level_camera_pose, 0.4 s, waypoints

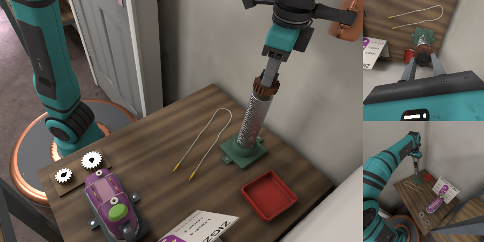R 199 341 431, 0 100 0, 49 0 87, 38. Camera 1373, 1 76 65, 100 -2 0
R550585358500600500549500587038

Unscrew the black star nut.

R549585358500600500550500587053
